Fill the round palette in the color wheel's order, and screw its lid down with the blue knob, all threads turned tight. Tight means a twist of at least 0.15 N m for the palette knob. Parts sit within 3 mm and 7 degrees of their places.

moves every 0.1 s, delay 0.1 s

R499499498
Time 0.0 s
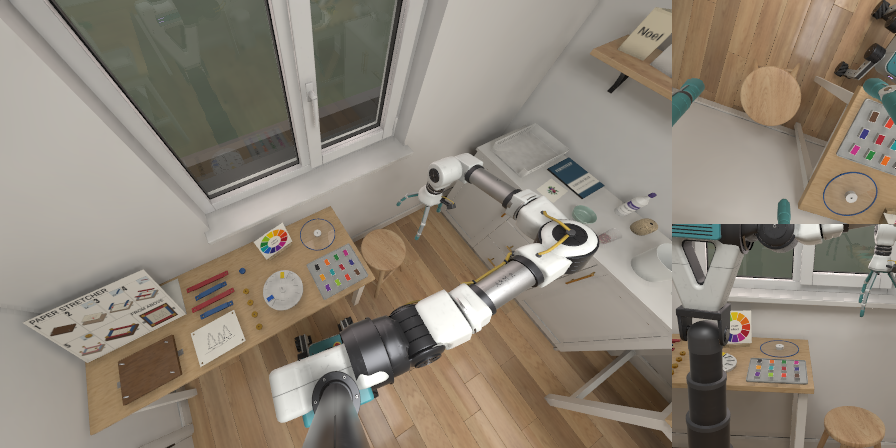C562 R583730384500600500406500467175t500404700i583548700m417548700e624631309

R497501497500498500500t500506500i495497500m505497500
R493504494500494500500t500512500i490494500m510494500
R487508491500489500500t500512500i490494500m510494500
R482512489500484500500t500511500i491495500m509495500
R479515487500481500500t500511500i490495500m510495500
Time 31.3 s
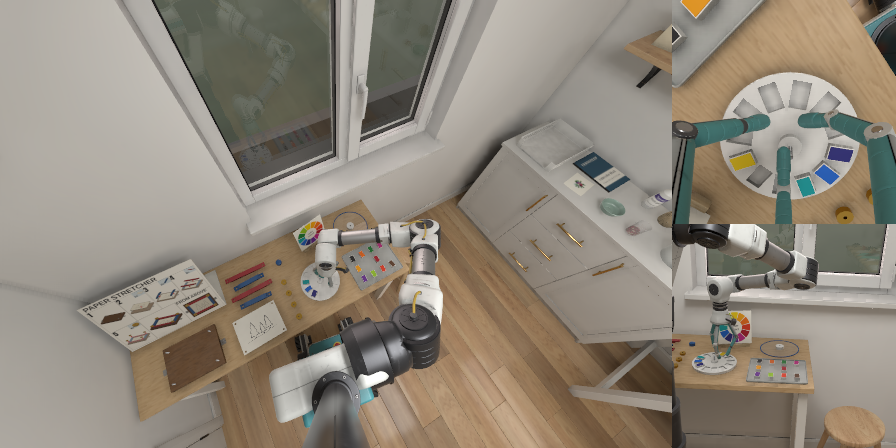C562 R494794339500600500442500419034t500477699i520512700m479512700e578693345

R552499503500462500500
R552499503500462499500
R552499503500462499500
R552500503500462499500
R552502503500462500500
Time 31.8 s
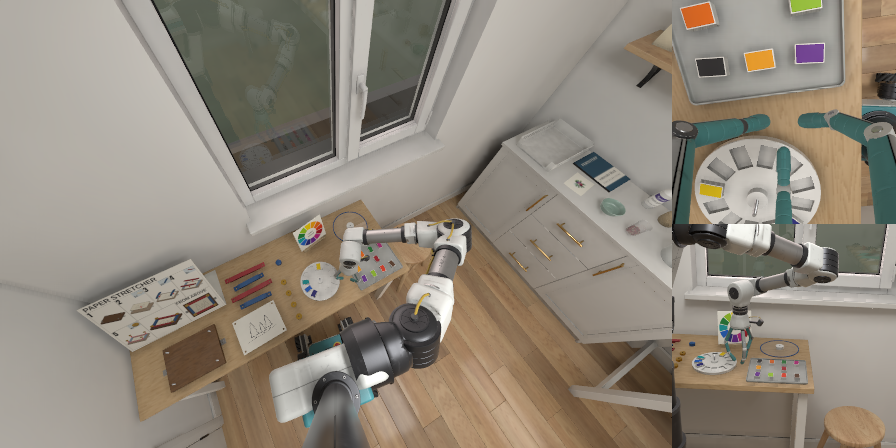C562 R517794340500600500496500400034t500477699i520512700m479512700e597683338

R549506503500463500500e534478480
R539513502500468500500
R526517501500475499500
R513513500500485499500
hold
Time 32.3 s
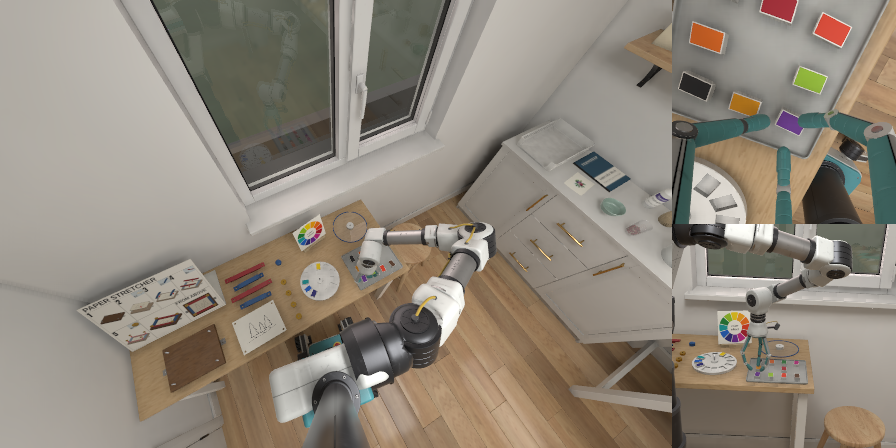C562 R532800342500600500539500408034t500477699i520512700m479512700e605677333

R501501499
hold
hold
R499503499
R498507498
R498510498
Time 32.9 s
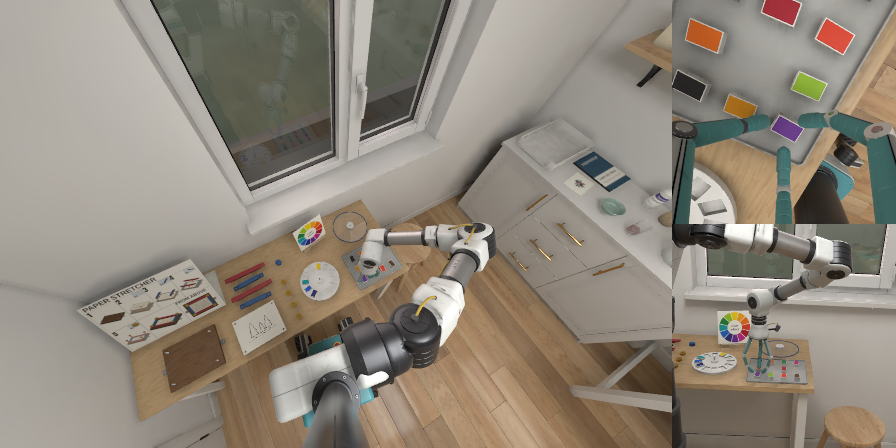C562 R533801342500600500540500408034t500477699i520512700m479512700e605678333

R498511498
R499508499
hold
hold
hold
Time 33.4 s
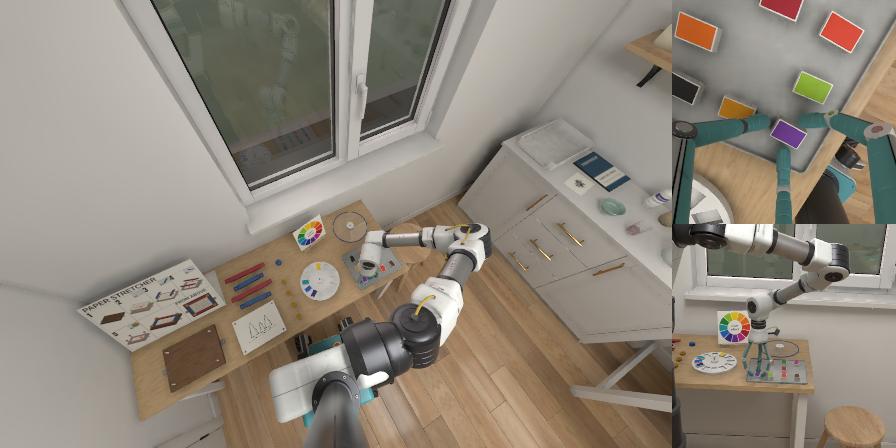C562 R532805342500600500540500408034t500477699i520512700m479512700e604680333

Rt500502500i497498500m503499500
Rt500505500i495497500m505498500
Rm505497500
Rt500505500i496498500m504498500
Rt500502499i495497498m505497498
Rt500507498i489494496m511494496
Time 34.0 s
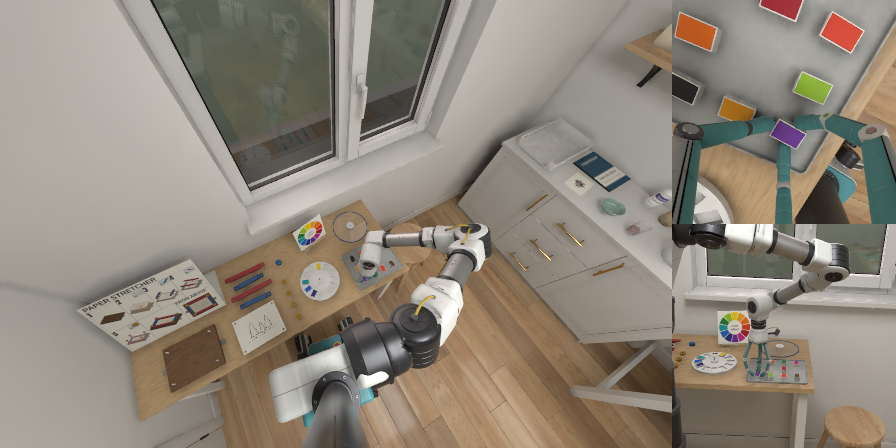C562 R532805342500600500540500408024t500483699i516509700m484509700e604680333

R499497498t500511496i483491493m517491493
R495487497500501500500t500511496
R488477495500503500500
R471475489500505500500i483492494
R453481481500507500500e474509518
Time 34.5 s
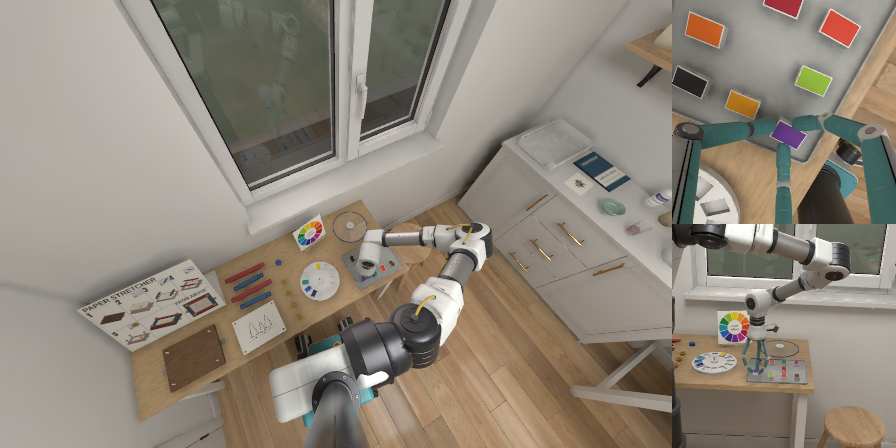C562 R528799341500600500537500407020t500485698i515508699m485508699e603679334

R439489477500509500500e459518525
R434495476500509500500e451523526
R434498475500509500500e447526522
R434499474500509500500e445528518
R435500475500510500500e443528514
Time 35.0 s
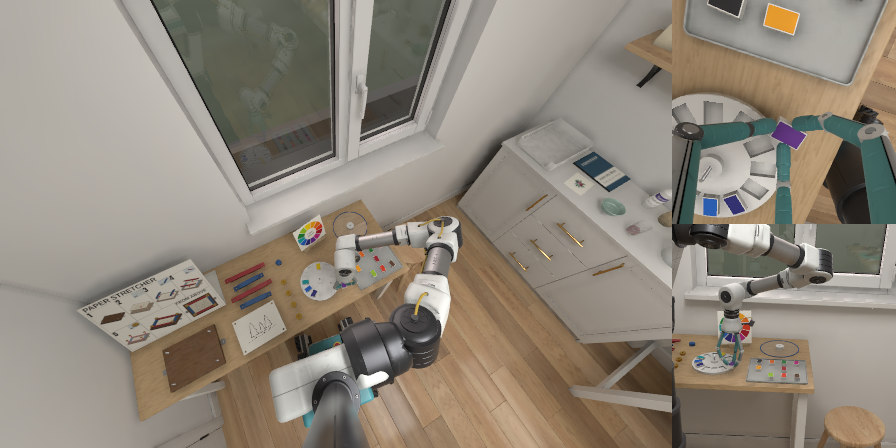C562 R501797330500600500525500403020t500485698i515508699m485508699e582689345

R438502476500509500500e444526510
R451506481500508500500
R466510486
R482508492501503501500
R492504496
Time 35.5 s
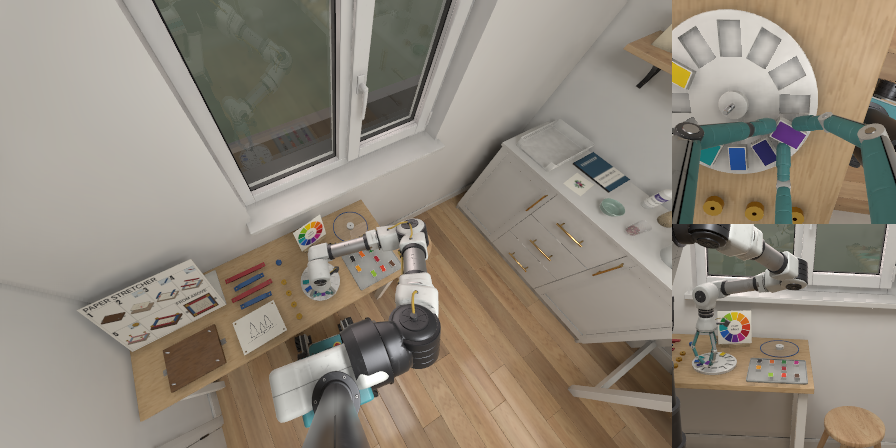C562 R483800323500600500515500401020t500485698i515508699m485508699e563699347

hold
hold
hold
R500500499
R500503499
R500505498i483493494m517492494
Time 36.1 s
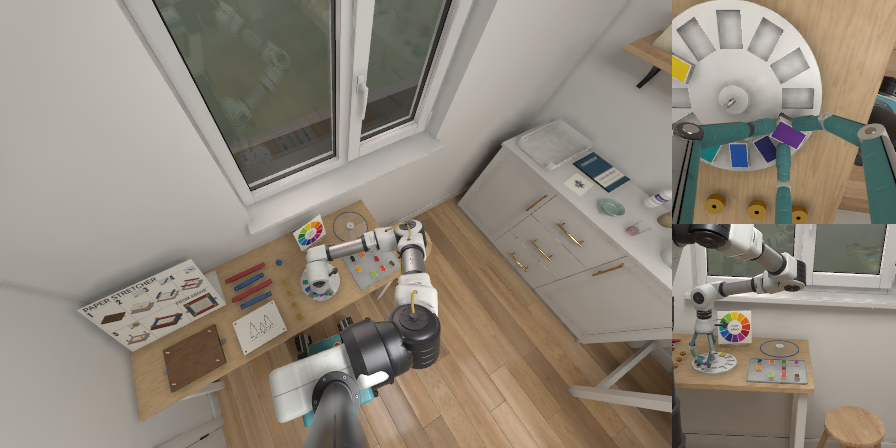C562 R482801323499600500514500401020t500485698i515508699m485508699e563700347

R500506498
R500505499
R500505499
R500504499
hold
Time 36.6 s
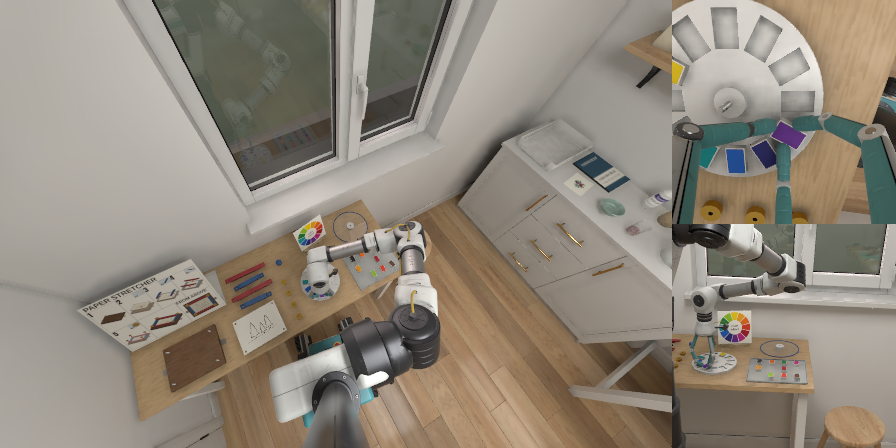C562 R482803323499600500514500401020t500485698i515508699m485507699e563701346

hold
Rt500508498m518494494
hold
hold
Rt500504499i491496497m509497497
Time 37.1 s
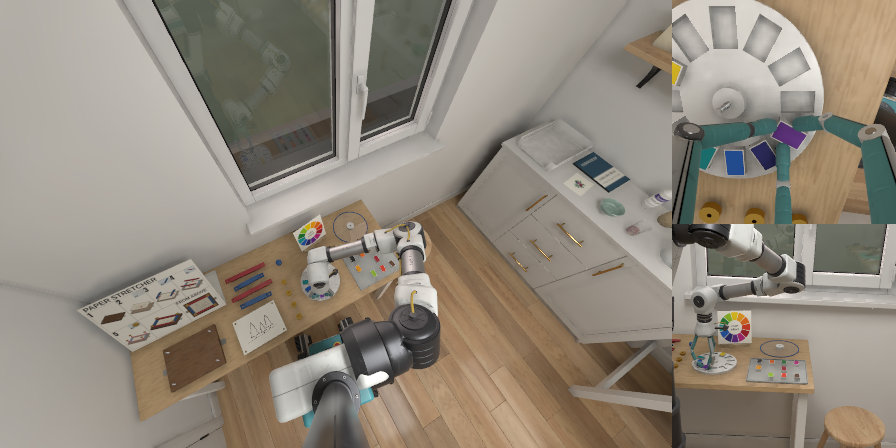C562 R482804323499600500514500401020t500485698i515508699m485508699e563701346

Rt500500499i499500500m500499500
Rt500499500i501501500m499500500
Rt500498500i501501500m499501500
Rt500498500i502501500m499501500
R499500499t500497500i502501500m498502500
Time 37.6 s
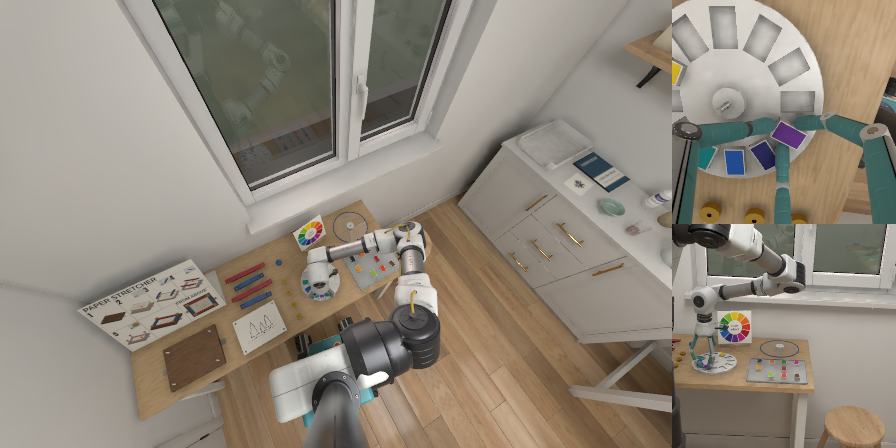C562 R482804323499600500514500401024t500483698i517509699m483508699e563701346

Rt500498500i503502500m498502500
Rm498502500
hold
Ri502501500m498501500
R502494500500499499500
R505484503
R513478511500498500500t500499500
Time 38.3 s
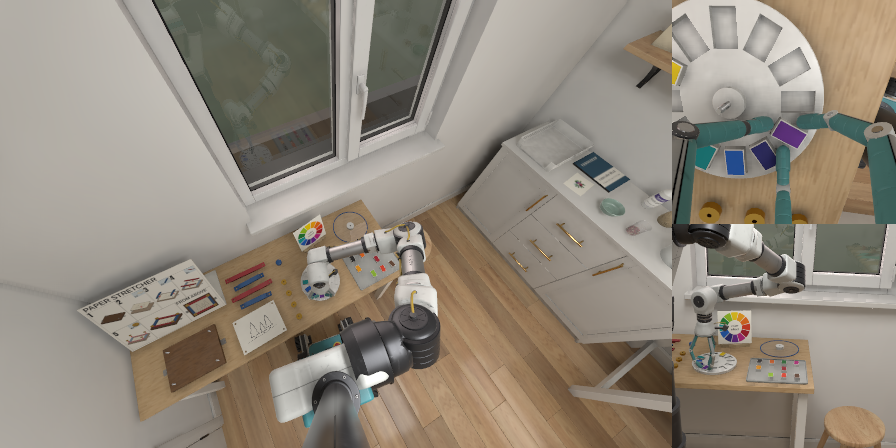C562 R483803323500600500515500401030t500481698i520511699m480510699e563700346

R523480520500497500500t500497501m500501500
R533487528500497500500
R537493532500496500500t500497501e539476498
R538497533500496500500i501500501
R538499533500496500500
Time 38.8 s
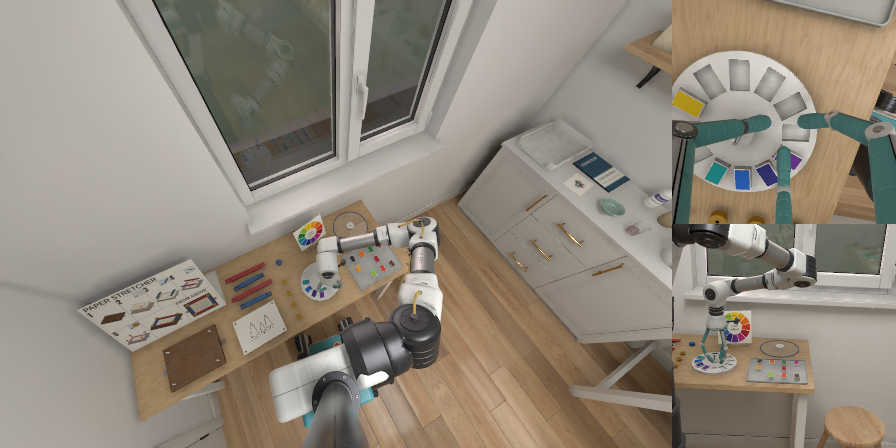C562 R494797334500600500519500402033t500477699i520511699m480511699e578691346

R538499533500496500500
R539499533500496500500
R539499533500496500500
R539499533500496500500
R538499533500496500500e526483489
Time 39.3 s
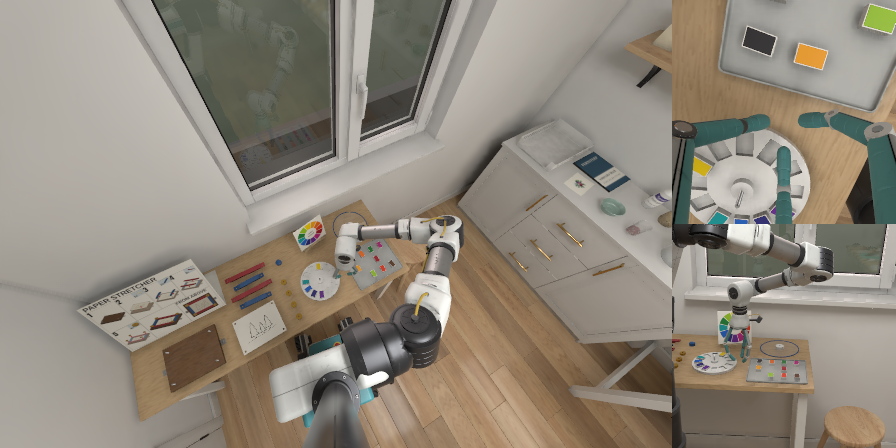C562 R511797348500600500525500403034t500477699i521512700m480511699e592683341

R538499533501496500500
R538499533501496499500
R538499532500496499500
R538498533500496500500
R539498533500496500500
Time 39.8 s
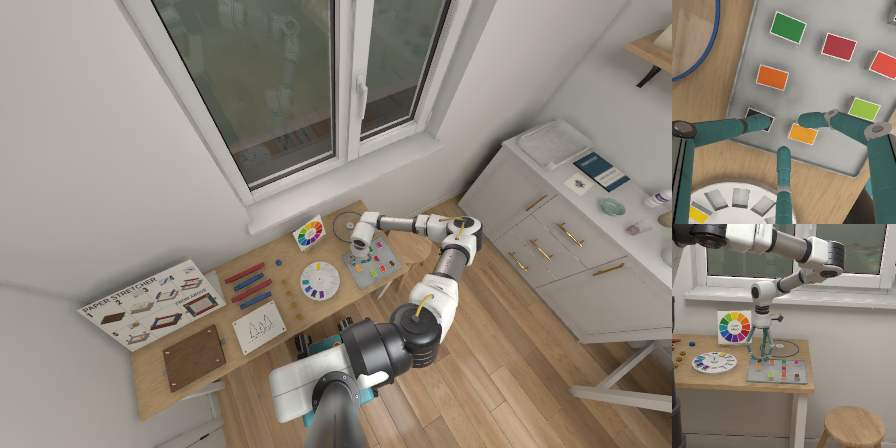C562 R528797363500600500531500405034t500477699i521512700m480511699e600678337

R539498533501496500500
R538499533501496500500
R538499533501496500500
R538501532500496500500
R534504528500497500500
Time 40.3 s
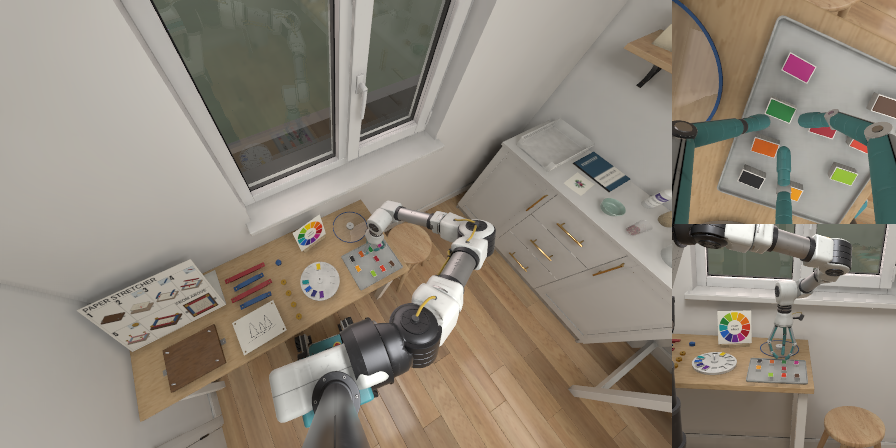C562 R545797379500600500537500407034t500477699i521512700m480511699e605676333

R527509522500497500500
R517510514
hold
R502502502
hold
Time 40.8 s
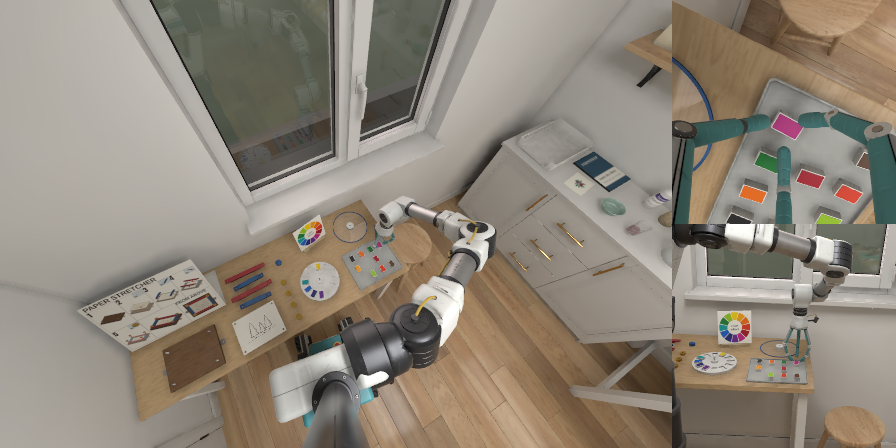C562 R554800386499600499540500408034t500477699i521512700m480511699e605677333

hold
hold
R499502498
R499505497e497501503
R499509497
R499510499
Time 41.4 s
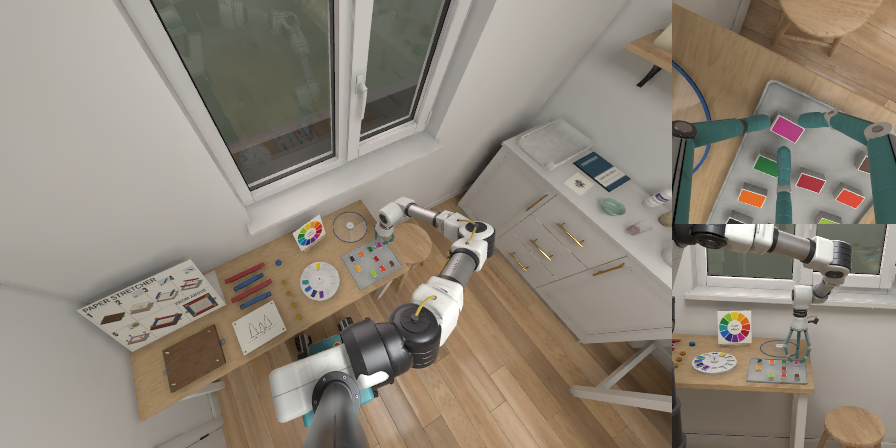C562 R554802386500600500540500408034t500477699i521512700m480511699e604677334

R499507499
hold
hold
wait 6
Rt500504501i495498500m503498501
hold
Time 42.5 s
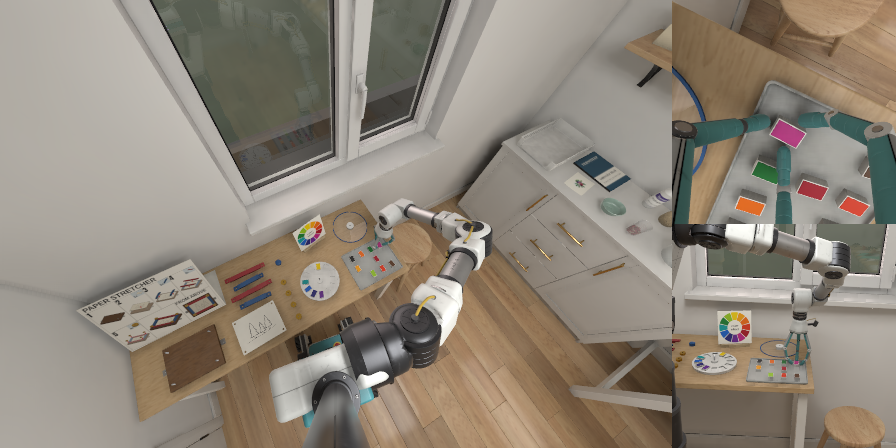C562 R554804386500600500540500408034t500477699i521512700m480511699e603678334

Rt500505500i495498500m504498500
Ri497498499
Rt500507498i492495497m508495497
Rt500511496i486492495m515492495
Rt500514495i483490493m518490493
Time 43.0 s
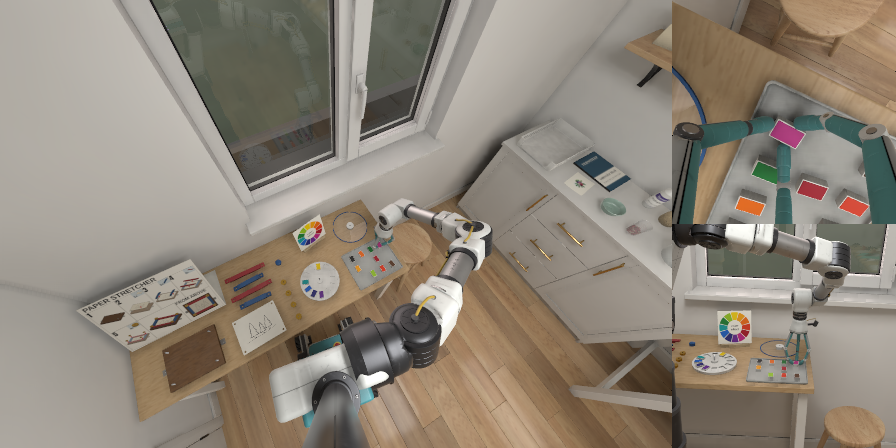C562 R554804386500600500540500408022t500483699i515509699m484509699e603678334

Ri483491494
R498492497t500510497
R495481494i482492494
R485475485501498500500m517492494
R470477472501496500500
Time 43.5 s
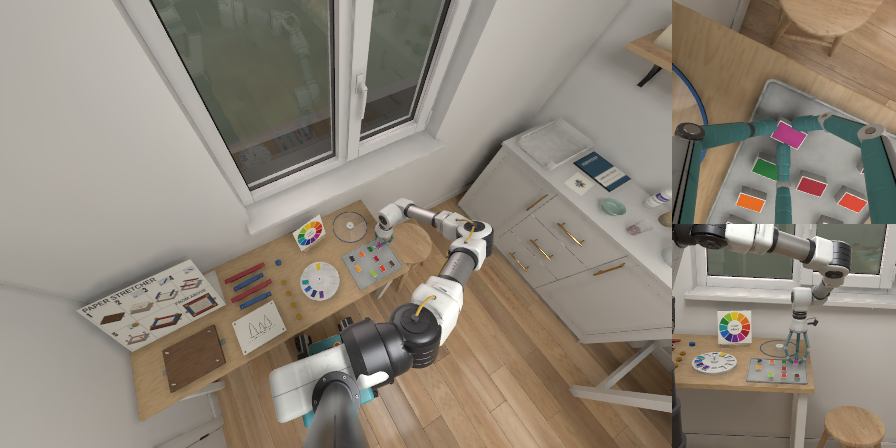C562 R553801385500600500540500408019t500486698i514508699m485508699e605676333

R458485461500495499500
R451492456500495499500
R449496453499495500500
R449498452499495500500
R449499452499494500500m518493493e481509513
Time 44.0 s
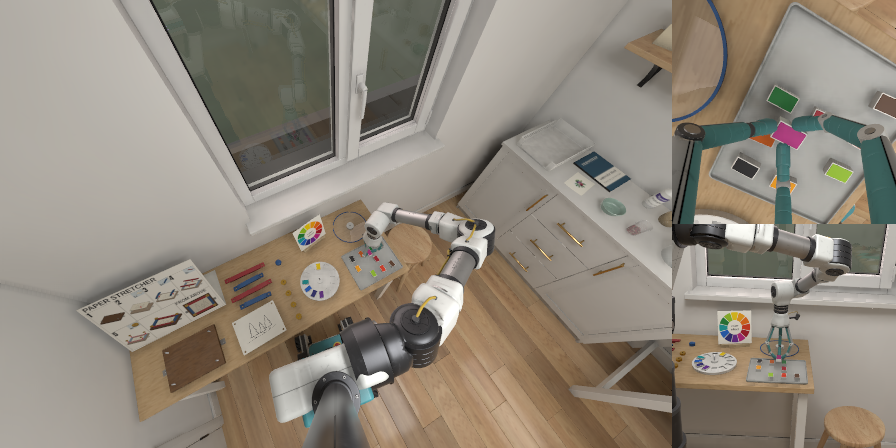C562 R535796368500600500546500411019t500486698i514508699m485508699e602677336

R449499453500494500500e477509515
R449499453500494500500
R449499452499495500500
R450499452499495500500i481493493
R449498453500495500500
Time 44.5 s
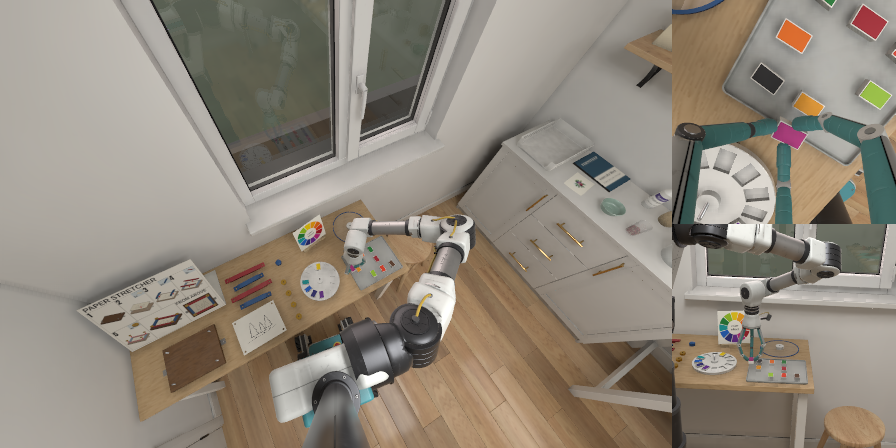C562 R513797348500600500554500416019t500486698i515508699m485508699e589683343

R450499454500494500500
R451501454500494500500e456520513
R457504460500495500500e459518510
R467509469t500508498m519493493
R480510481500498500500
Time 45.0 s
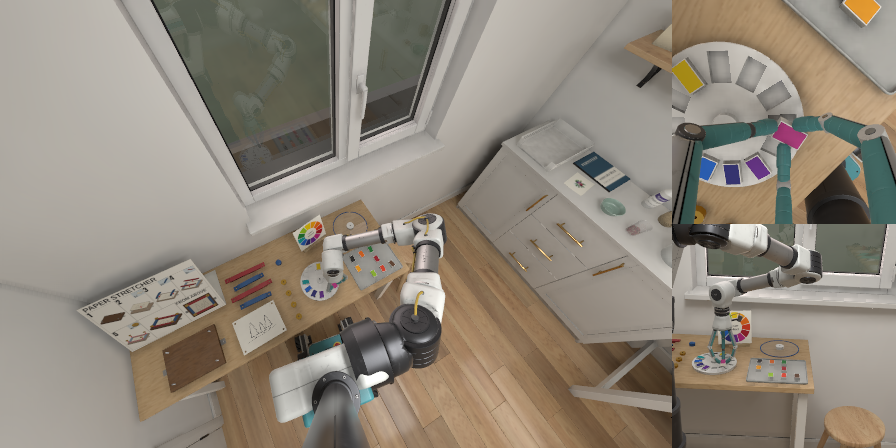C562 R493797329500600500561500420019t500486698i514508699m485508699e571692348

R491507490
hold
R499499499500500501500
hold
Ri481494493m519494494
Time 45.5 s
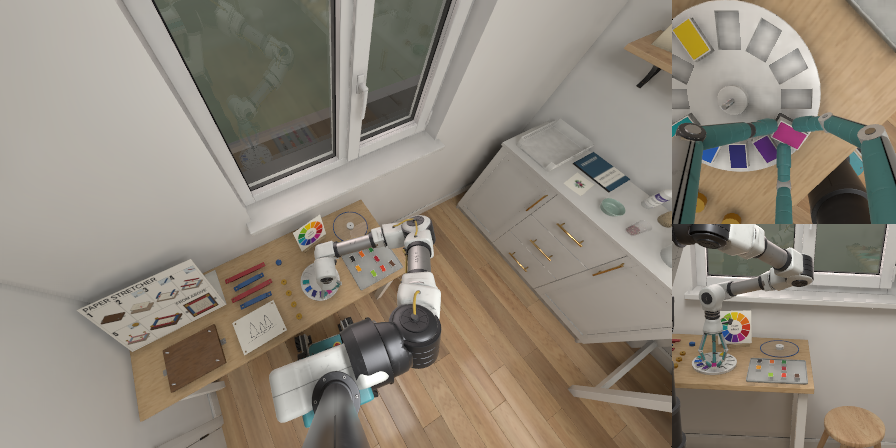C562 R490800326500600500561500421019t500486698i514508699m485509699e569694348

R499500499
R499502499
R499504499t500507498i482494494m518494494
R499504499
R499504499t500505498i483494494m517495494
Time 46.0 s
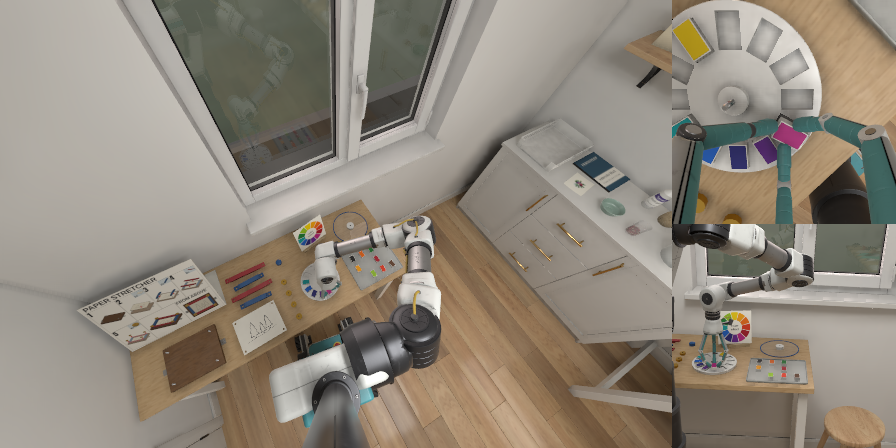C562 R489801326500600500561500421019t500486698i514509699m485509699e569695348

R499504499i484495494
R500504498
R500504498t500506498i481493493m520494493
R500503499t500507499i480493493m520493493
Rt500507498
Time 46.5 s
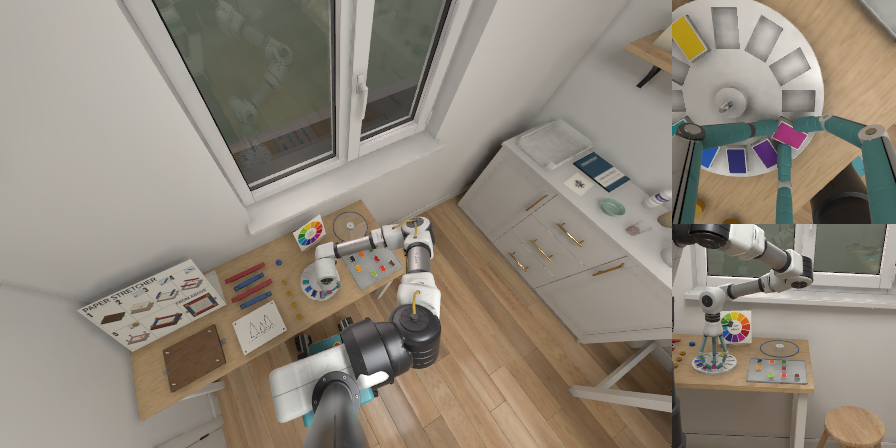C562 R489803326499600500561500421020t500486698i514509699m485509699e568696347

hold
Rt500506498i482494493m518494493
Rt500504499i483495494m517495494
hold
Rt500502499i491497497m509497497
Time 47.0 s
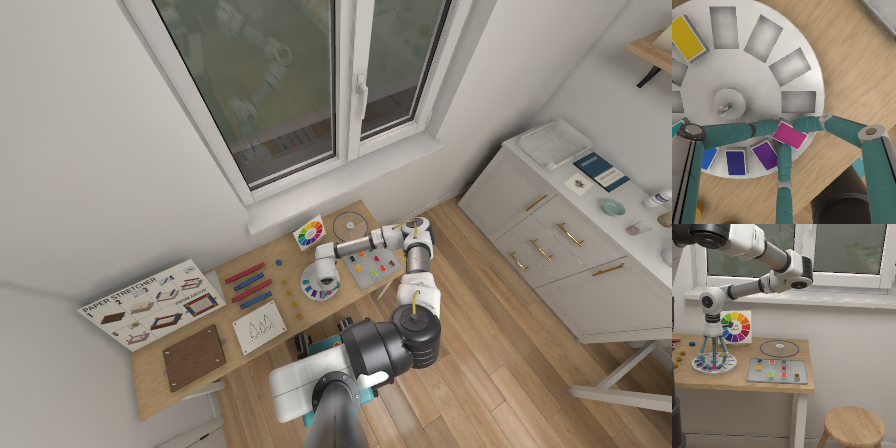C562 R489803326500600500561500421020t500486698i514509699m485509699e568696347

Rt500501500i500500501m500500501
Rt500499500i501501500m499501500
Rt500499500i501501500m499501500
Rt500498499i502501499m499501499
Rt500497500i502501500m498501500
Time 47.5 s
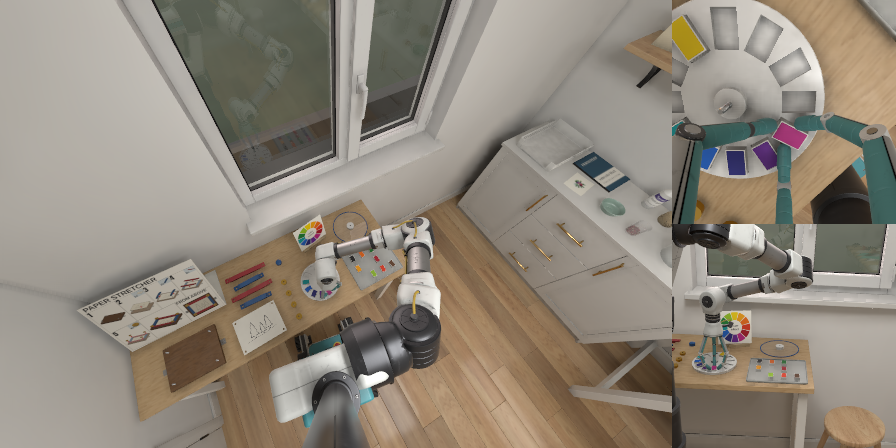C562 R489803326500600500561500421024t500485698i516510699m483510699e568696347

Rt500496500i503502500m497502500
Rt500495501m498501500
hold
hold
R502493500
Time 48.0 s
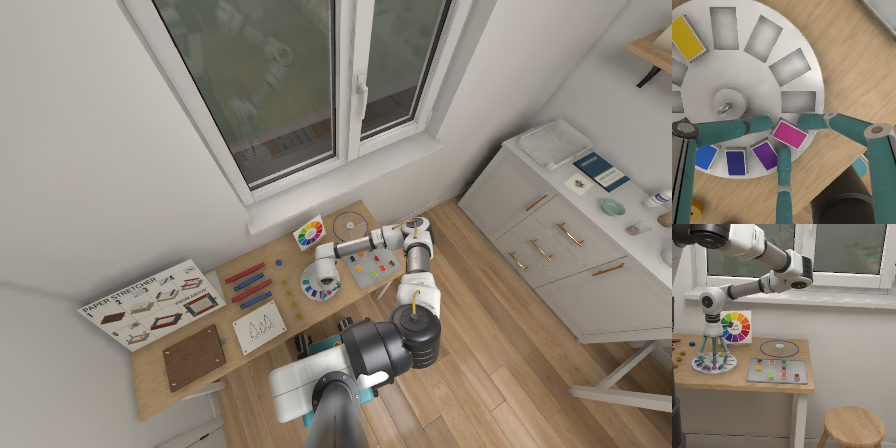C562 R489803326500600500561500421032t500479699i519512699m480512699e568696347

R506483503
R516478510500501500500
R528480518t500499500i501500500
R538488525500502499500t500498500
R543494528500502499500e542478490
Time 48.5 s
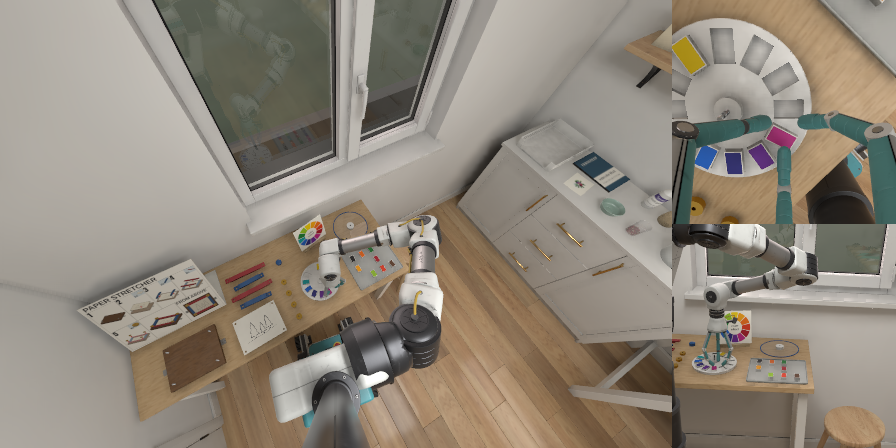C562 R496797331499600500561500421033t500478699i520512699m480512699e579689346

R544498529500502500500e541478488
R544499529501502500500
R544499529501502500500
R544499528500502500500
R544498529500502500500
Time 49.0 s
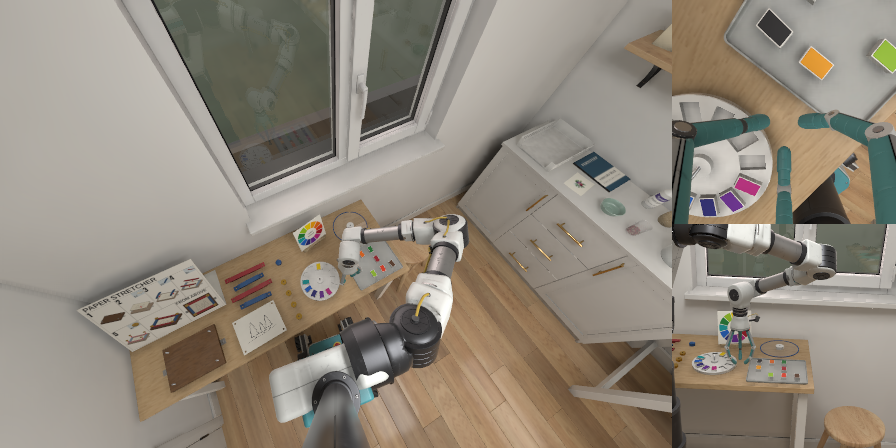C562 R515796344500600500558500419034t500477699i520512699m480512699e595681340

R545498530500502500500
R545498530500502500500
R544499529500502500500
R544500529501502499500e521486485
R544501529501502499500
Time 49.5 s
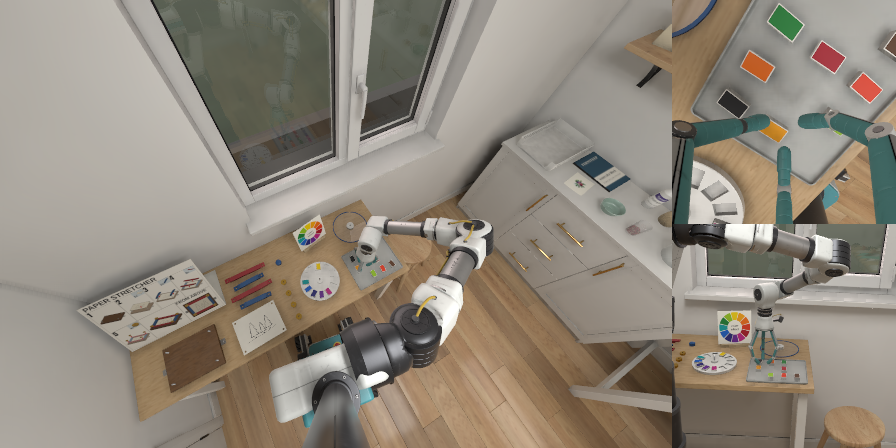C562 R535796357499600500556500417034t500477699i520512699m480512699e606675333

R539504526501502500500
R531509520500502500500
R520510512
R510507506
hold
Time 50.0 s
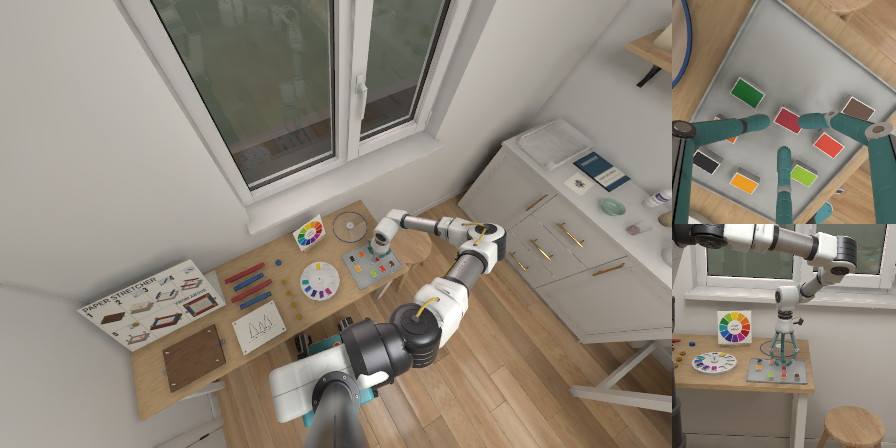C562 R549800367500600500554500416034t500477699i520512699m480512699e609674329

hold
hold
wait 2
R498502498
R498506498
R498510498
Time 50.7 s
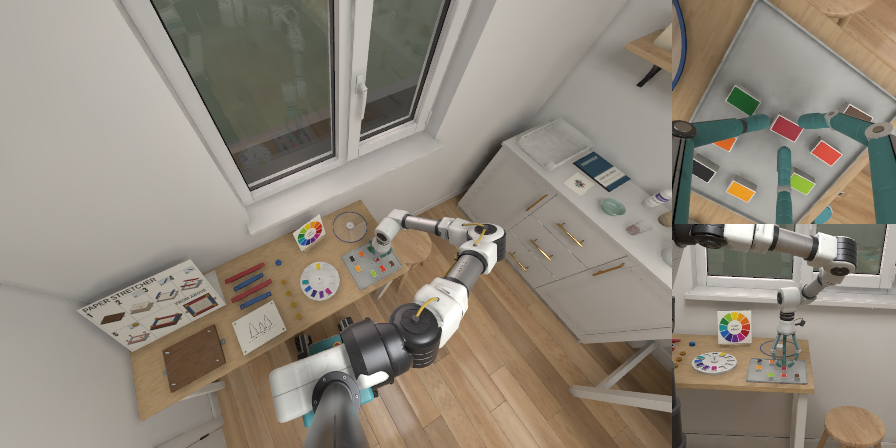C562 R549801367500600500554500416034t500477699i520512699m480512699e609674330

R499511498
R499508498
hold
hold
hold
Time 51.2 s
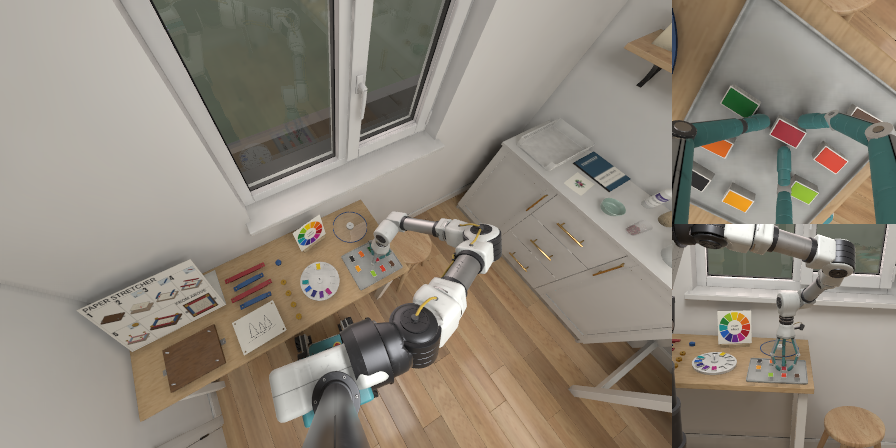C562 R549805367500600500554500416034t500477699i520512699m480512699e608676330

Rt500501500i499499500m501499500
Rt500504500i497498500m503498500
hold
Rt500503500i497498500m503498500
Rt500503500i497498500m503498500
Rt500502500i497498499m503498499
Rt500506498i491495497m509495497
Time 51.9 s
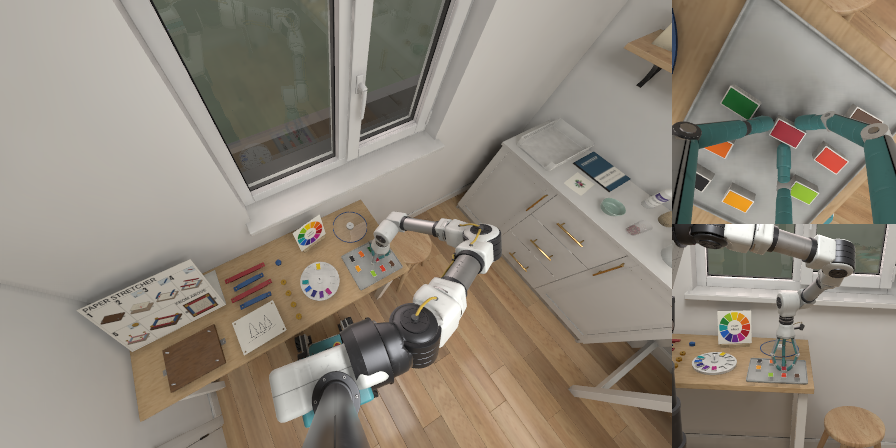C562 R549805367500600500554500416025t500482699i517509699m484509699e608676330

Rt500511496i485492494m515492494
R499497499500499500500t500512496i484491494m516492494
R496487497500498500500t500510497
R490477493500496500500
R474475483500491500500
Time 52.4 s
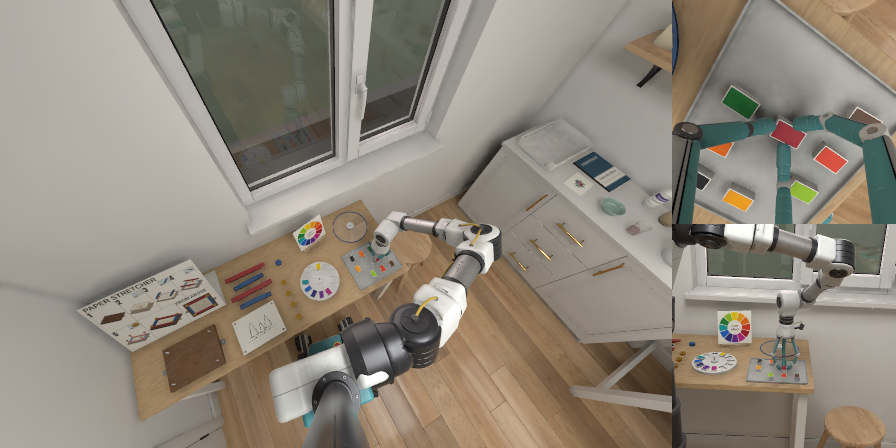C562 R548803367500600500555500416021t500484698i515508698m485508698e609675330

R458480473500487500500
R446488466500483500500e480504518
R442494464500482500500
R441498463500482500500
R442499462500482499500i484493494
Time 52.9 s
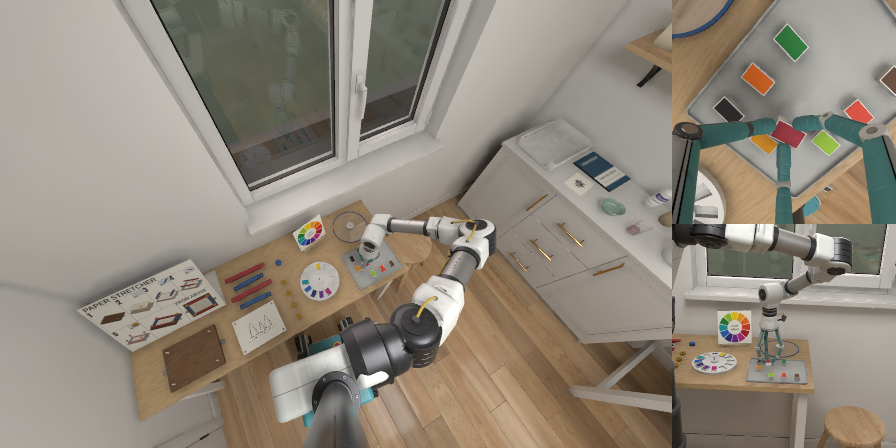C562 R529796355500600500571500430021t500484698i515508698m485508698e600677337

R441499462500482500500
R442499463500482500500
R443500463500483500500e454516521
R446502465500483500500
R456506472500486500500
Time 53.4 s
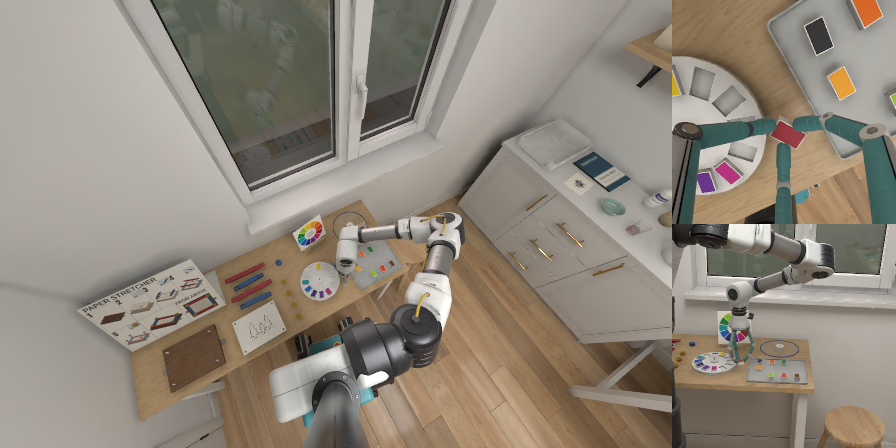C562 R504797339500600500588500452021t500484698i515508698m485508698e580685347

R469510480500490500500
R484509488
hold
R499500498500499501500
hold
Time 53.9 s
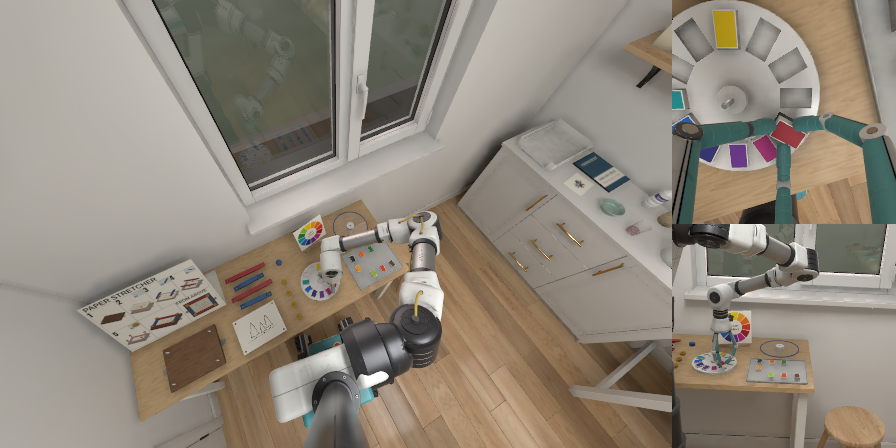C562 R494800332500600500593500462021t500484698i515508698m485508698e573689349

hold
R499499499
R499501499
R499504499500499499500
R500505499
